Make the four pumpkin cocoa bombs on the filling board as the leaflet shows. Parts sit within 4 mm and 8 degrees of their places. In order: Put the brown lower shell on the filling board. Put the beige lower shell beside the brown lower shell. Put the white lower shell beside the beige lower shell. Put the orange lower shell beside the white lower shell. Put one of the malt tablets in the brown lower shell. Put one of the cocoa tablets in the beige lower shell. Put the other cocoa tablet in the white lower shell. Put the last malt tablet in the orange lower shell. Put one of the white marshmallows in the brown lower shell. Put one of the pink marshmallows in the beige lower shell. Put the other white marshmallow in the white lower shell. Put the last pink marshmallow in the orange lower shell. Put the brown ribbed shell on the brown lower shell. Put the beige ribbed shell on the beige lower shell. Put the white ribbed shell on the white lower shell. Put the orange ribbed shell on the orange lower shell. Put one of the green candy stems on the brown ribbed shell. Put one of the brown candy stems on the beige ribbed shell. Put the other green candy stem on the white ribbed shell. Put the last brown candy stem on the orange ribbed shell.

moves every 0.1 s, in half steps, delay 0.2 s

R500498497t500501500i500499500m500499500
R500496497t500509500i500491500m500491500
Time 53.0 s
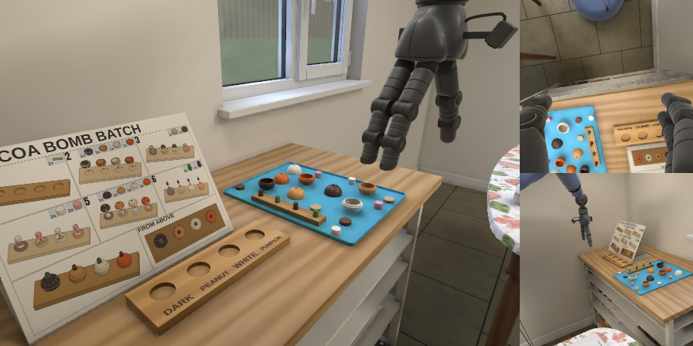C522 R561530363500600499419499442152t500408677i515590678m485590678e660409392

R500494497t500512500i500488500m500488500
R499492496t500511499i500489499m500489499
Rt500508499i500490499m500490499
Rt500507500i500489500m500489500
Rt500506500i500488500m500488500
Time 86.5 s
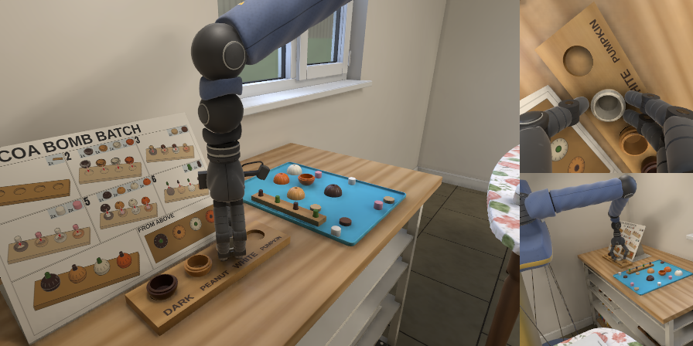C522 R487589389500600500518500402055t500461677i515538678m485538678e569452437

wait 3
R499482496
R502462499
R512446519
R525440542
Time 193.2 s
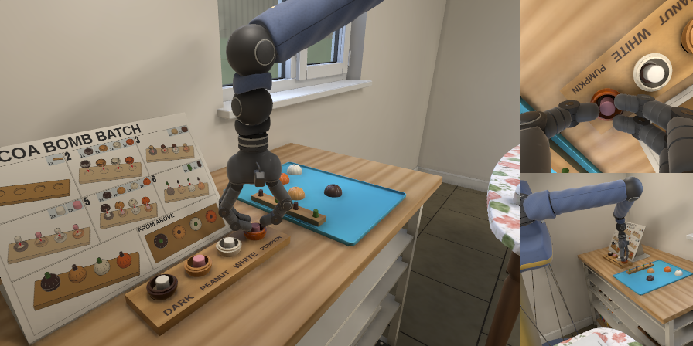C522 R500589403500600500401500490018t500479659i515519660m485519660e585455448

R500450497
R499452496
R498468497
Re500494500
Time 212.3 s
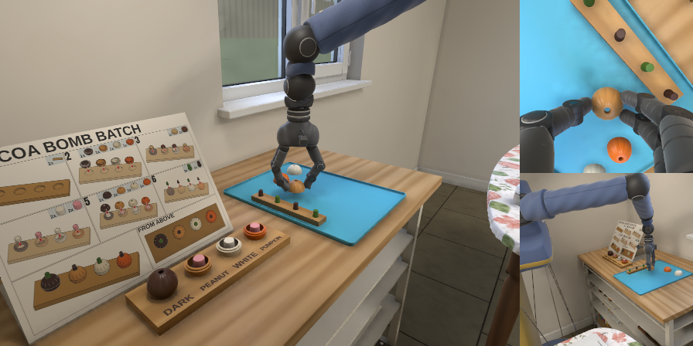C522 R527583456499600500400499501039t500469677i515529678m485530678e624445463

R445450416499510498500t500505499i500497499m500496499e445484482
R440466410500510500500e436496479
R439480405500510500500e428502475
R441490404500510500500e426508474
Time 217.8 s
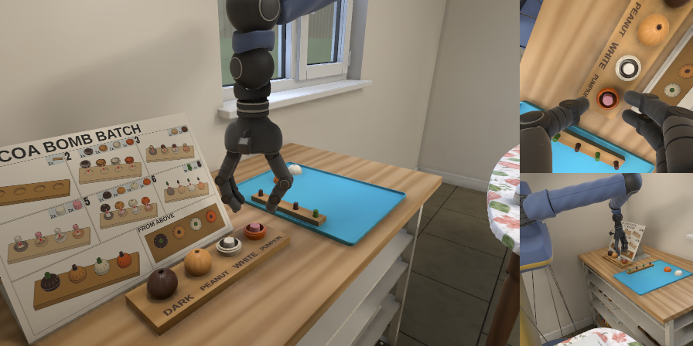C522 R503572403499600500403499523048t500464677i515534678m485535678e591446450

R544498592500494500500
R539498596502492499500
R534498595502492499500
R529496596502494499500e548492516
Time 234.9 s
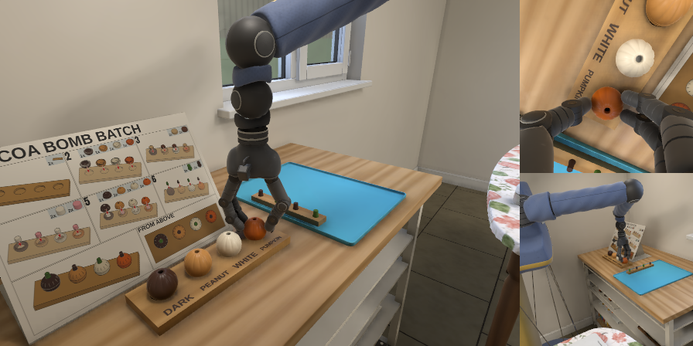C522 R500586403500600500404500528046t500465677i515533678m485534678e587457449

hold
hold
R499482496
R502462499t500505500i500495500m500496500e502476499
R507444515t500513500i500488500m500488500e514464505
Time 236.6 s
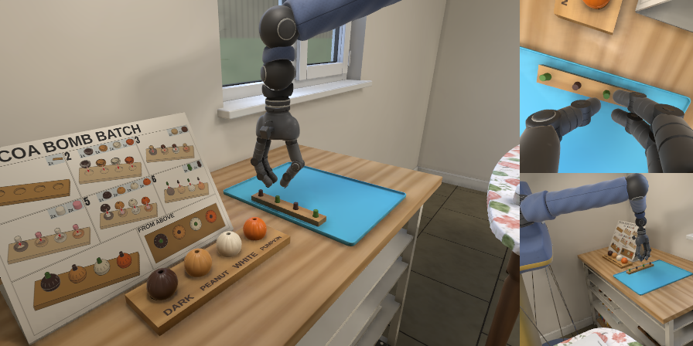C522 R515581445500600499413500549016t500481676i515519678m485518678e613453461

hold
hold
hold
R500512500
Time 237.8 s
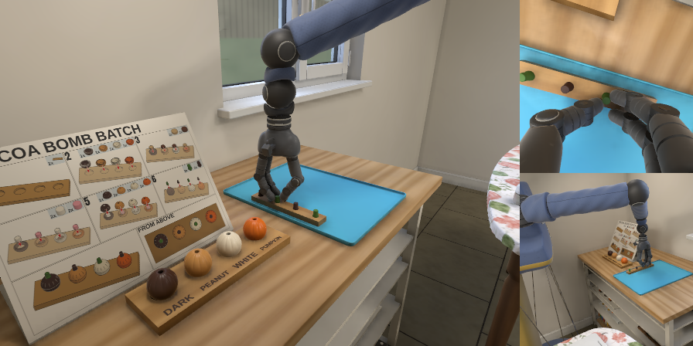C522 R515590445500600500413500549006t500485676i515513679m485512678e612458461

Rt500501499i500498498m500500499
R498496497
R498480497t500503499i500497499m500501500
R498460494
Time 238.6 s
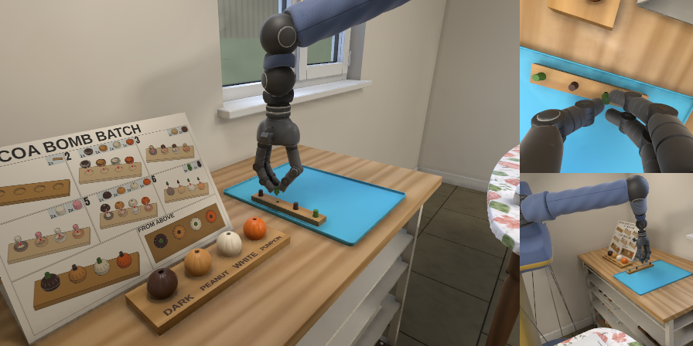C522 R513577443499600500412499548003t500486676i515512678m485509678e612450460

R451444427500494500500e449474476
R446460418500496500500e437462468
R444474412500496500500e424456458
R444482412500494500500e424472458
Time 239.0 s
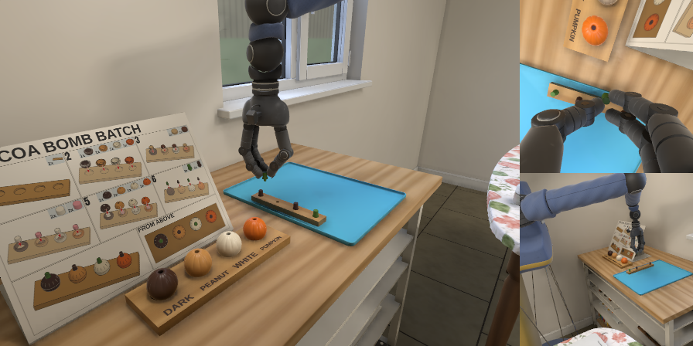C522 R504566428500600500411500545002t500486676i515512678m485509678e602442455

R446490411500494500500e427500461
R444494412500494500500e429508461
R443498410e426512456
R443498410498496501500e426512454
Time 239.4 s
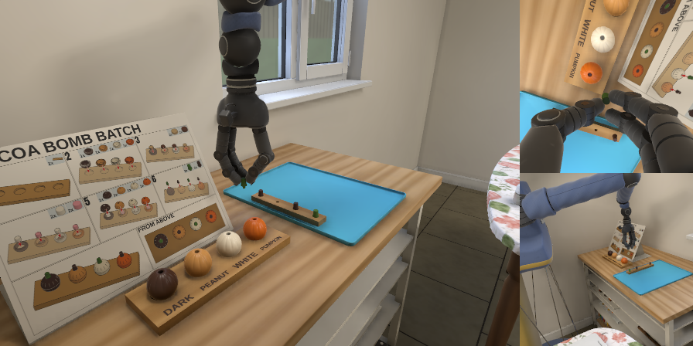C522 R492563409500600500409500541002t500486676i515512678m485509678e586438445

R442498409498494501500e430510453
R441498411500494500500
R443500410500494500500
R443500410
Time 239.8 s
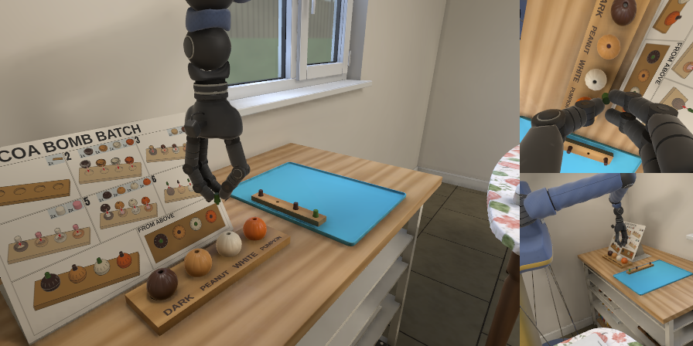C522 R479563390500600500407500538002t500486676i515512678m485509678e570439435

R444502409501496502500e432514439
R444506412501494502500e434510435
R450512420e439516438
R458516433e451524450
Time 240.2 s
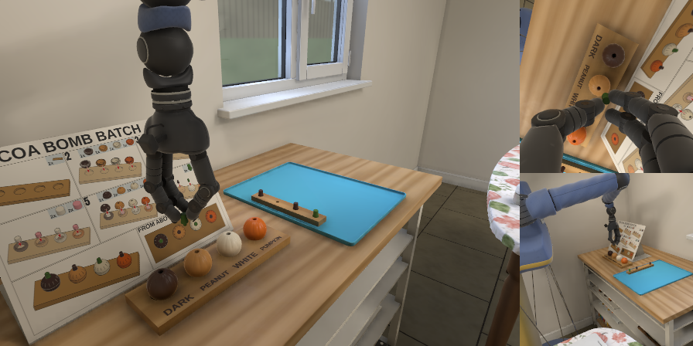C522 R467564371500600500406500534002t500486676i515512678m485509678e555441421

R475522458500498503500e471520469
R491524482e485524487
R499514496500500500500e496516498
hold
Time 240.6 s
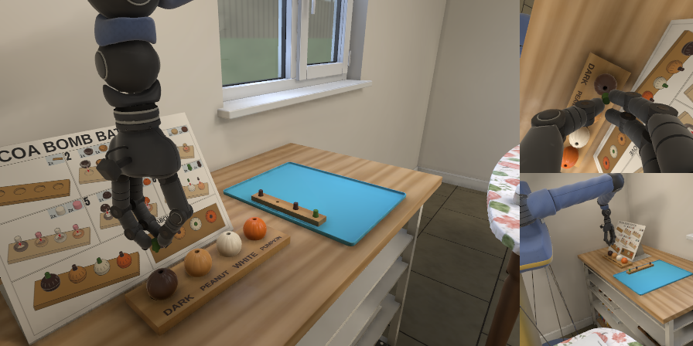C522 R461569362500600501406500533002t500486676i515512678m485509678e548445414

hold
hold
hold
hold
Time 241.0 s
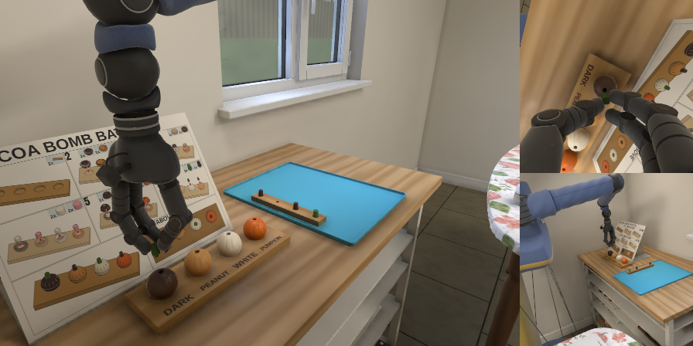C522 R461570362500600500406500533002t500486676i515512678m485509678e548446413

R502498499
R504498499
hold
R502498499
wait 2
R503512498
R503528498
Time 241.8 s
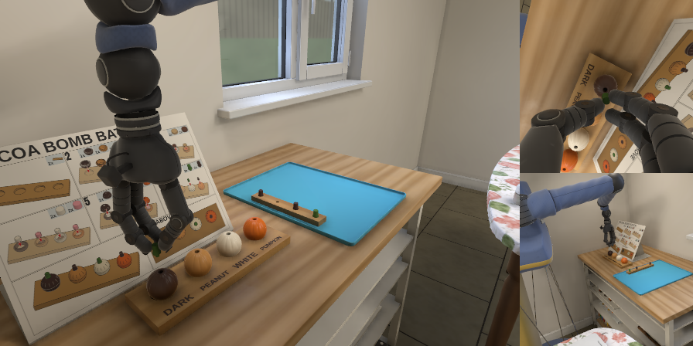C522 R461570362500600500406500533002t500486676i515512678m485509678e548446414

R502534499
R500530500
R502524499
R503516498
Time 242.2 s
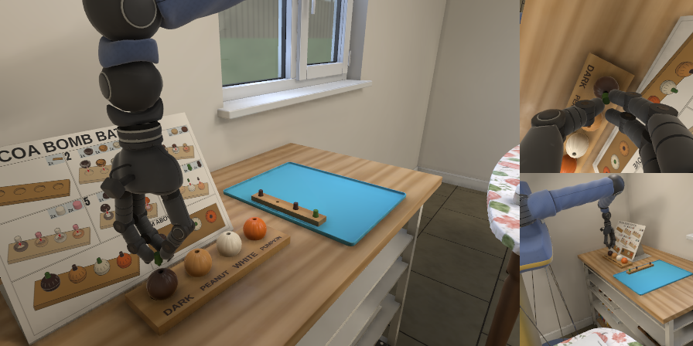C522 R461577362500600500406500533002t500486676i515512678m485509678e547451414

hold
hold
hold
hold
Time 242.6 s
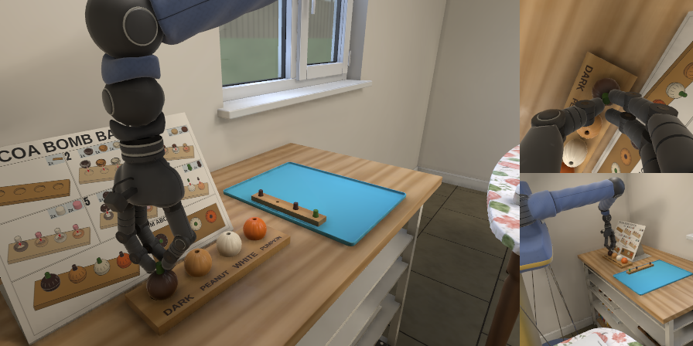C522 R461579362500600500406500533002t500486676i515512678m485509678e547452414

Ri500498500
Rt500501500i500499500
Rt500499500i500501500m500501500
Rt500497500i500502500m500503500
Rt500496500i500504500m500504500
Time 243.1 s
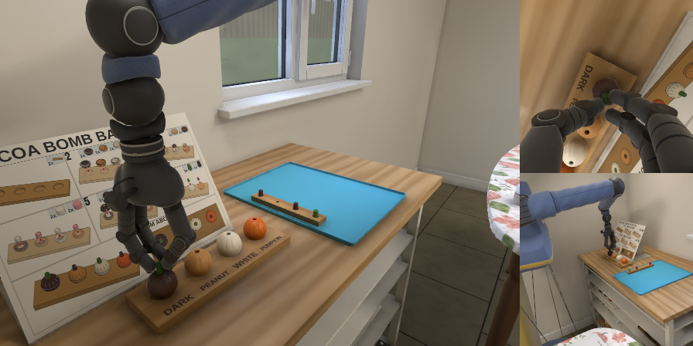C522 R461579362500600500406500533003t500486676i515513679m485509678e547452414

Rt500495500i500505500m500505500
Rt500498500m500506500
Rt500499500m500505500
hold
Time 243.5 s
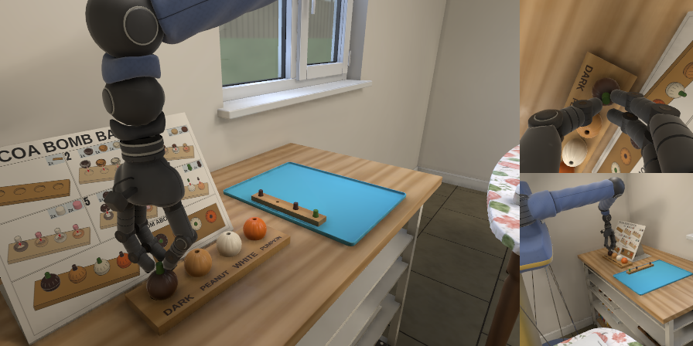C522 R461579362500600500406500533011t500481676i515517679m485513678e547452414

Ri500500499
hold
Rm500501500
hold
R500496497
R500480497
R504462502e506478505
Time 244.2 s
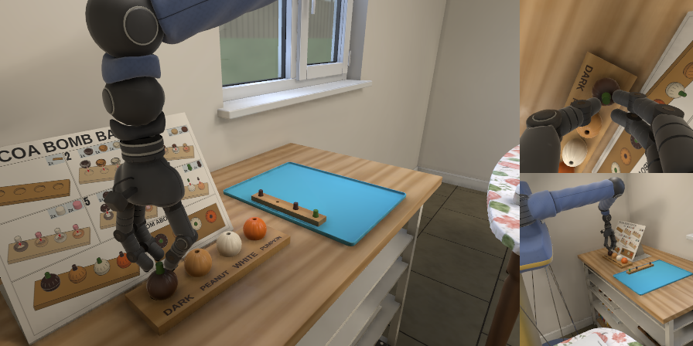C522 R461579362500600500406500533015t500481676i515518678m485518678e547452414

R524454524e525468526
R545456548500498500500e545468548
R564468569e564472566
R571482579497498500500e574478572
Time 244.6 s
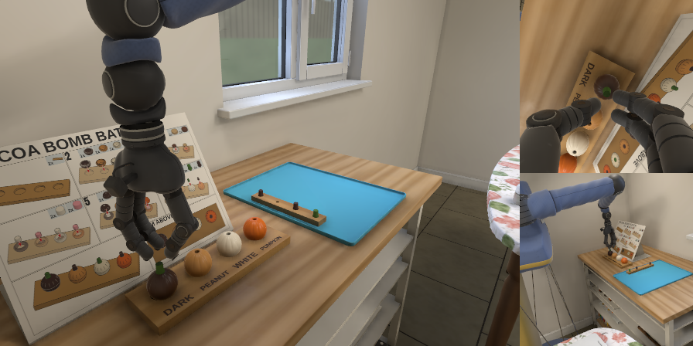C522 R464572365500600501406500533015t500481676i515518678m485518678e552446419

R574492582499498498500
R573492580500496500500
R573496578
R573498580500498497500e577490557
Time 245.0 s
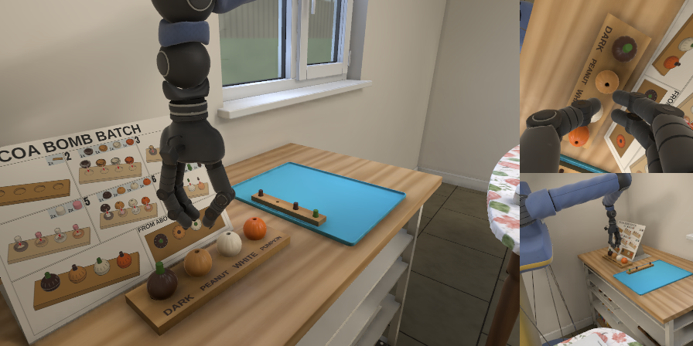C522 R481568385499600500405499531015t500481676i515518678m485518678e569442434

R573498580500498497500e574488549
R571498579500496497500e578488548
R571500579e578494545
R571498579500496500500e582496543
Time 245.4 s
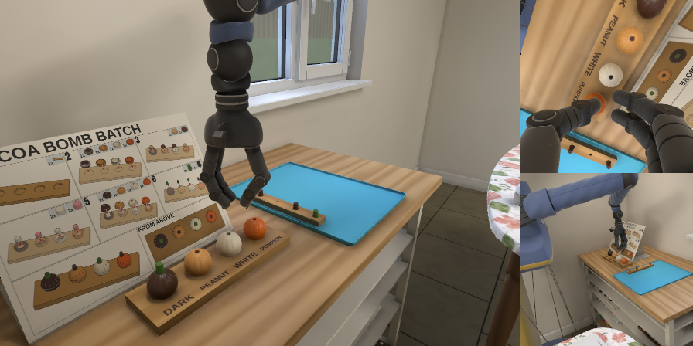C522 R495568400500600500404500529015t500481676i515518678m485518678e586439446

R571502579e582498540
R571508579502498499500e583502539
R570516577502498499500e576506532
R568524574500498497500
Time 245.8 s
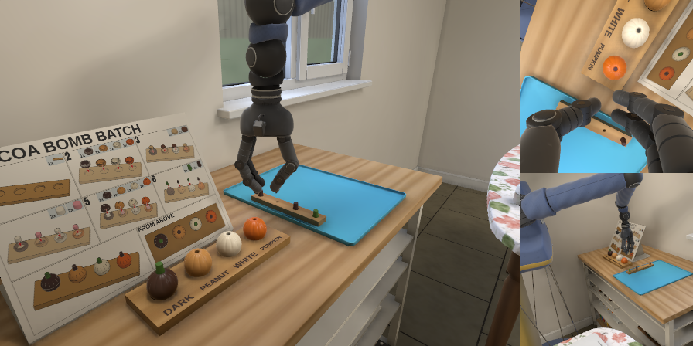C522 R512569420499600500404499527015t500481676i515518678m485518678e605438455

R558538561499498498500
R543550545500498500500
R522548526
R505536506e497522502
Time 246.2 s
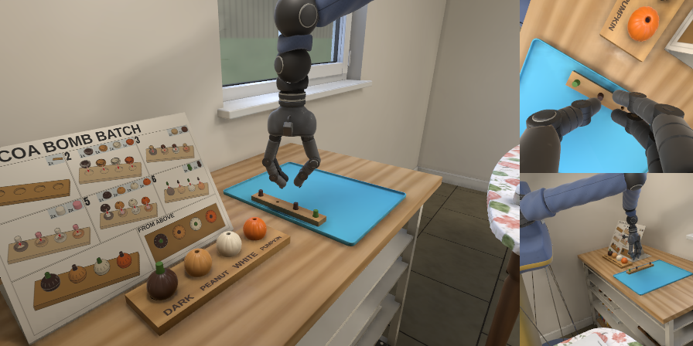C522 R524576433500600499403500525015t500481676i515518678m485518678e618443461

R500518497
hold
R500496497
hold
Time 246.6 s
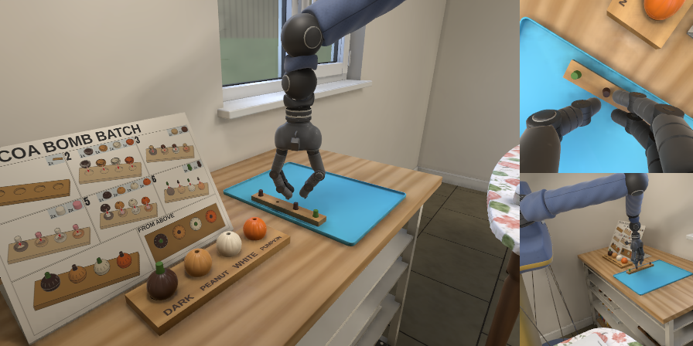C522 R526583435500600500403500525015t500481676i515518678m485518678e618445461

R500500497
R499512496
R498526497
R498528497
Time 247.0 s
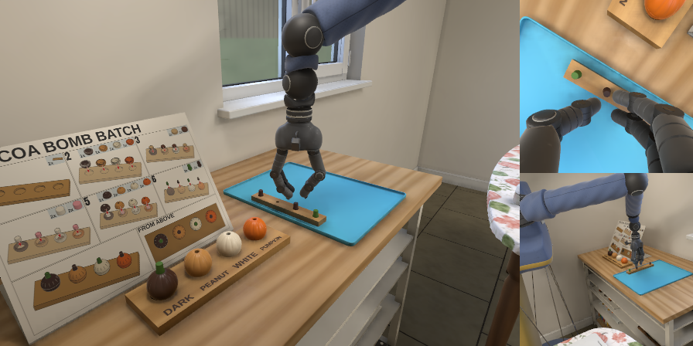C522 R526584435500600500403500525015t500481676i515518678m485518678e617446461

R500522497t500504500i500497500m500497500
R500512497t500505500i500496500m500496500
R500504497i500496500
Rt500505500i500496500m500496500
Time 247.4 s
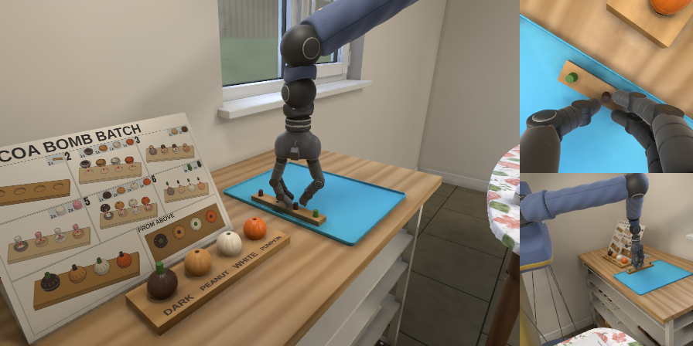C522 R526589435500600500403500525012t500483676i515517678m485517678e616450461

Rt500505500i500496500m500496500
R499498498t500499500i500501500m500496500
Ri500501500m500496500
Rm500496501
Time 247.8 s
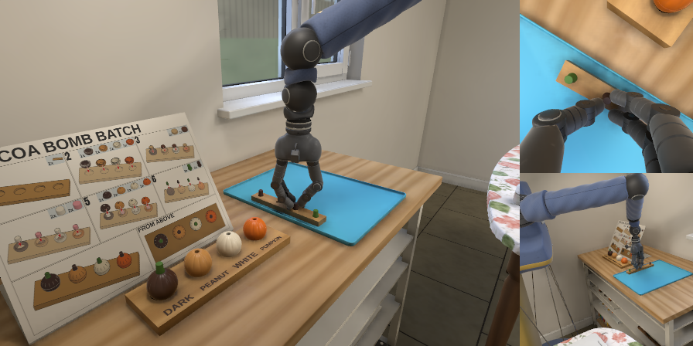C522 R526590435500600500403500525004t500487677i515514678m485512678e616450461

Rt500502500i500499500m500501500
Rt500503499i500498499m500501499
R499496496m500501499
hold
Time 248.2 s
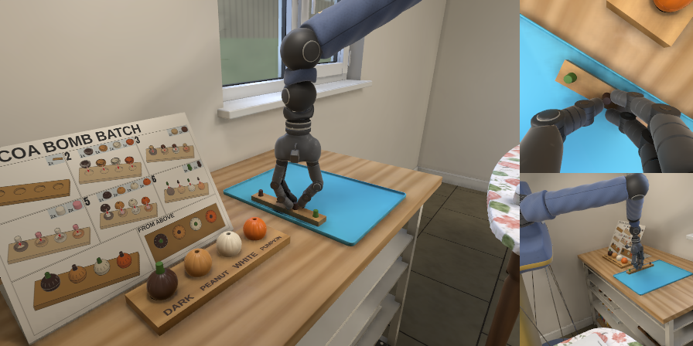C522 R526590435500600500403500525004t500486677i515515678m485510678e616450461

Rt500501500
hold
hold
R499480498
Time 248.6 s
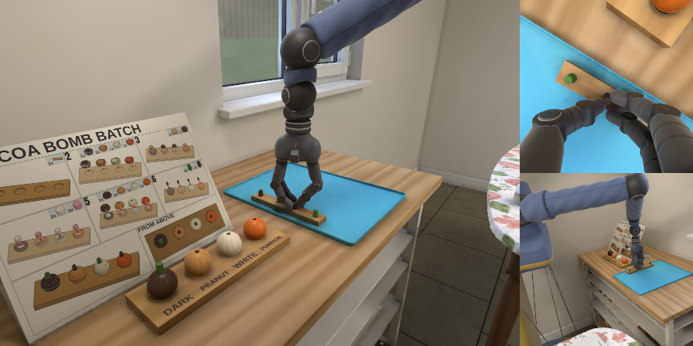C522 R526590435500600500403500525003t500487676i515514678m485510677e616450461

R498460494
R495436486e501458494
R490422475
R481418456i500498500
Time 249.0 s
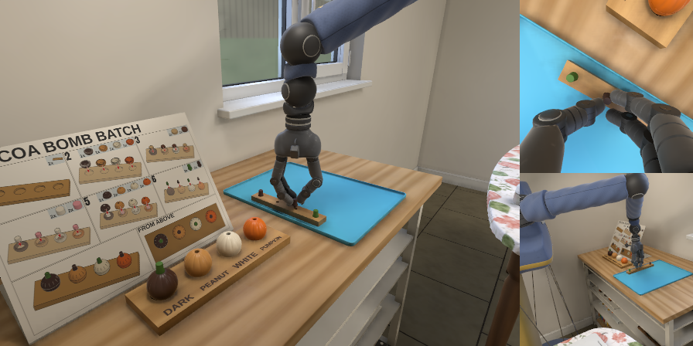C522 R525582434499600500403500525003t500487677i515514678m485510677e617445461

R475426438
R467444422e456468479
R464462411
R461478404
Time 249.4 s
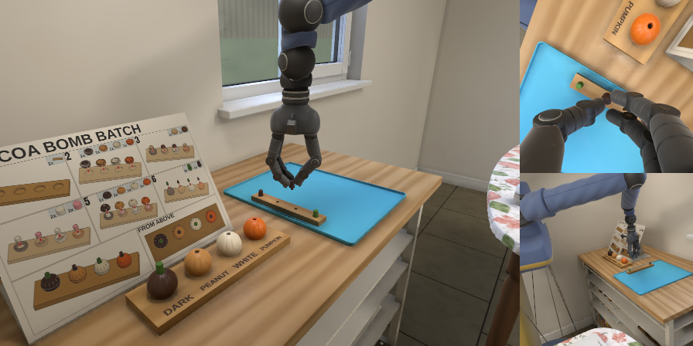C522 R520567422499600500403499525003t500487677i515514678m485510677e612436457

R461490404
R459496405e427508468
R455496406e427504465
R446496408e425508462
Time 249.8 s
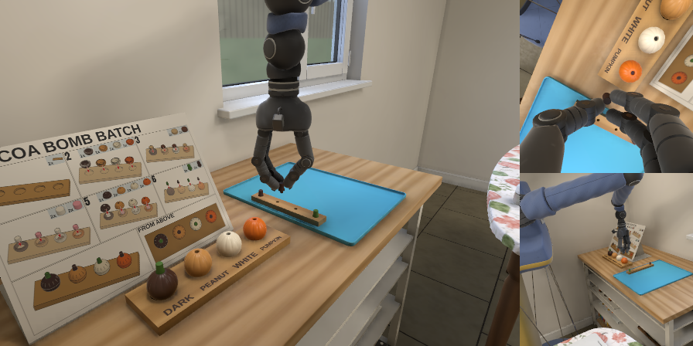C522 R513564405500600500403500525003t500487677i515514678m485510677e597435451

R441498414e420512456
R431498424e420512453
R421498435e424512450
R412500452
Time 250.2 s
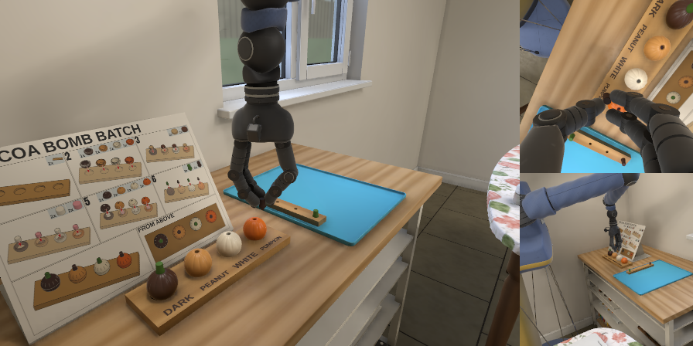C522 R499564384500600500403500525003t500487677i515514678m485510677e580436441

R406502467
R412510478
R427518484e446522456
R455524492e466518473
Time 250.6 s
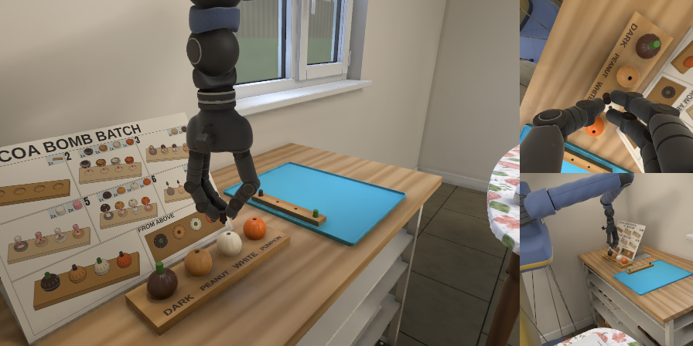C522 R480565377501600499403501525003t500487677i515514678m485510677e565440430

R485524497
R502516499
hold
hold
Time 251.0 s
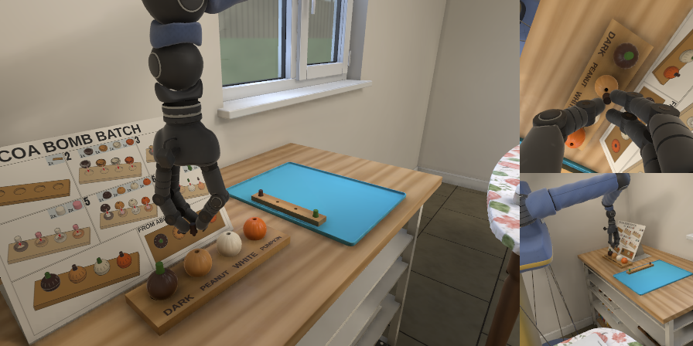C522 R474570376501600500403501525003t500487677i515514678m485510677e560443426

hold
R499512498
R499526498
R502532499
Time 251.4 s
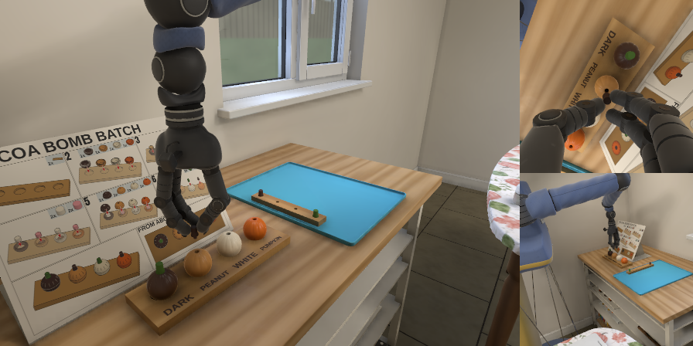C522 R474571376500600500403500525003t500487677i515514678m485510677e560443427

R502530499
R502524499
R500514497
R500506497
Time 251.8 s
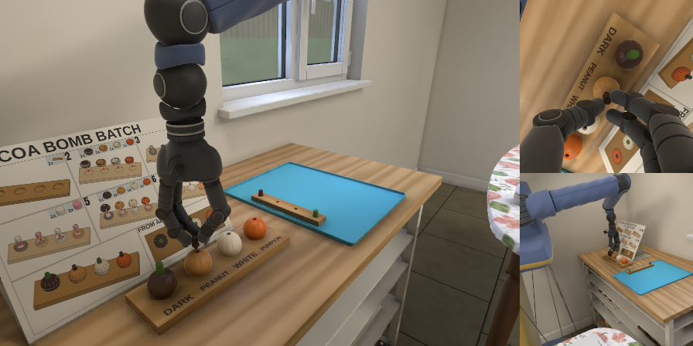C522 R474578376500600500403500525003t500487677i515514678m485510677e559448427

hold
hold
hold
Ri500499500
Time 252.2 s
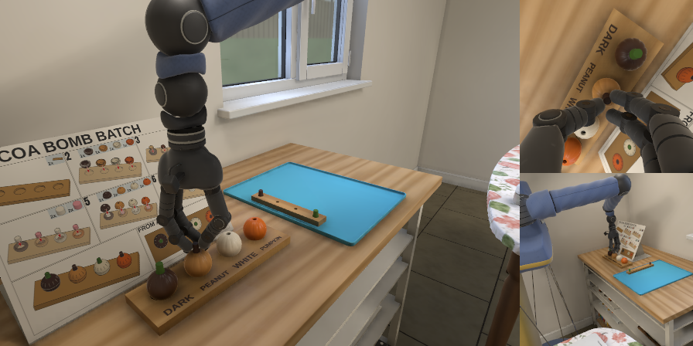C522 R474579376500600500403500525003t500487677i515514678m485510677e559449427

Rt500501500i500499500
Rt500498500i500502500m500502500
Rt500497500i500503500m500503500
Rt500495500i500504500m500505500
Rt500495500m500505500
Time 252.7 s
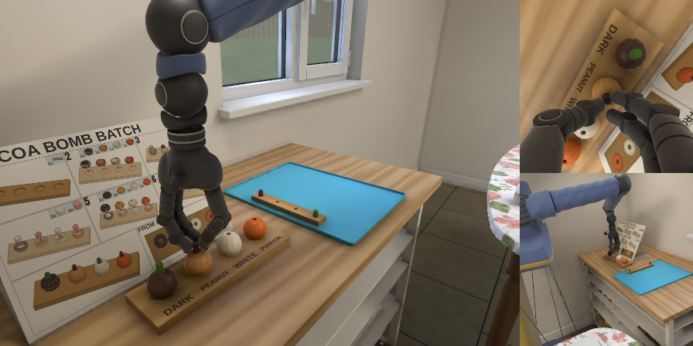C522 R474579376500600500403500525005t500486677i515515679m485511677e559449427

Rm500505501
hold
hold
Ri500500499
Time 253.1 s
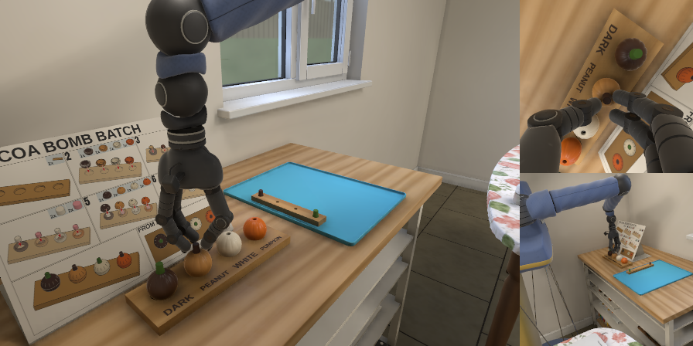C522 R474579376500600500403500525015t500481677i515519679m485517678e559449427

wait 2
R500480497
R503462500e506474501
R521450514
R541448529
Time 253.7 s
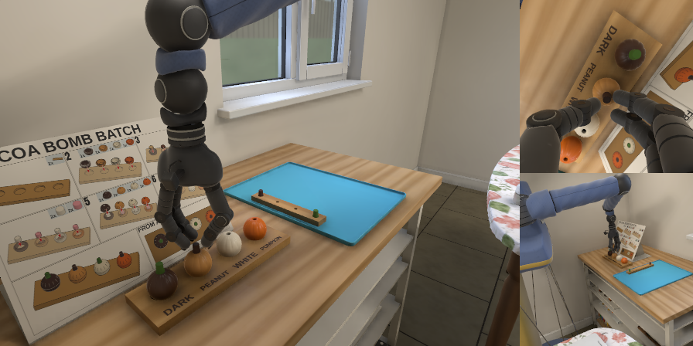C522 R474575376500600500403500525015t500481677i515518678m485517678e560446427

R562460548
R577478559e570482554
R585490563e576486555
R583492562e580488554
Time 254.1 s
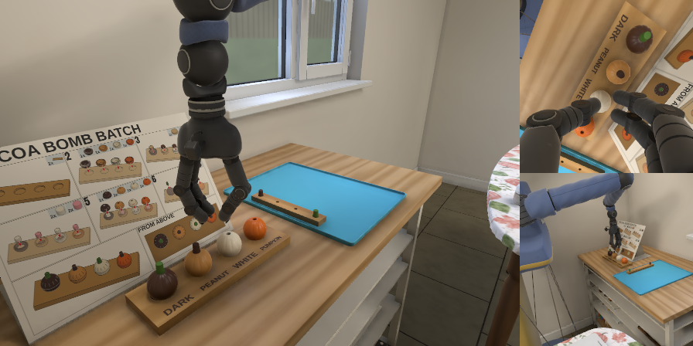C522 R486568386499600500403500525015t500481677i515518678m485517678e572440437

R583496562e585492553
R583498562e582494547
R582498563e582496543
R582500563e586498542
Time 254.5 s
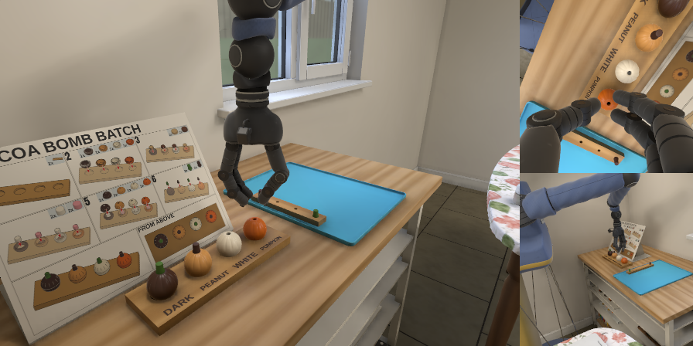C522 R507567401499600500403499525015t500481677i515518678m485517678e591437448

R582506563e585500538
R582510560
R579518560
R575530558
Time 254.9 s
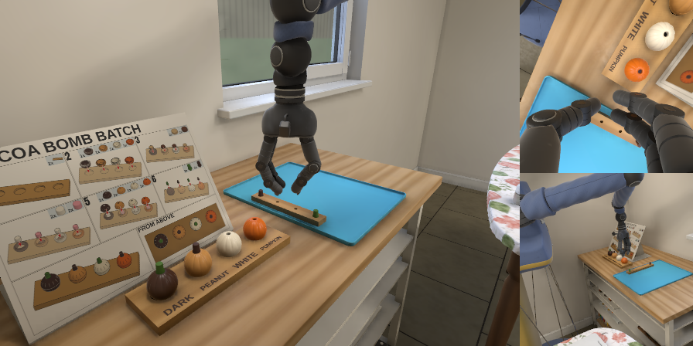C522 R522568414499600500403499525015t500481677i515518678m485517678e610436457

R561544546e557526521
R543554530
R521548514
R508534504
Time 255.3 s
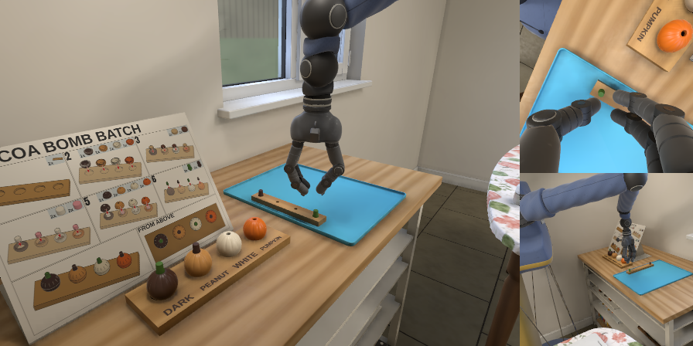C522 R536578424499600500403500525015t500481677i515518678m485517678e623441462

R500516497
hold
hold
hold
